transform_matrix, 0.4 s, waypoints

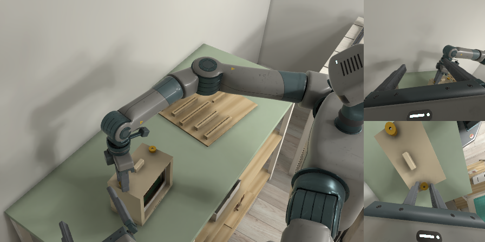R 633 191 184, 0 0 -100, -74 67 0, 36. L 570 437 408, 77 -63 -11, -54 -74 41, 128. Base. Camera 180 840 1223, 27 -67 -70, -91 -40 4
right matrix: -0.673 -0.739 -0.002 0.633 -0.739 0.673 0.005 0.191 -0.002 0.005 -1.000 0.184; gripper: 0.036
left matrix: 0.339 -0.538 0.772 0.570 0.252 -0.738 -0.625 0.437 0.906 0.407 -0.115 0.408; gripper: 0.128
base: 0.000 0.000 0.000

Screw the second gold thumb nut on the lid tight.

right matrix: -0.676 -0.737 -0.003 0.633 -0.737 0.676 0.004 0.192 -0.001 0.005 -1.000 0.183; gripper: 0.000
left matrix: 0.339 -0.538 0.772 0.570 0.251 -0.739 -0.625 0.437 0.907 0.406 -0.115 0.408
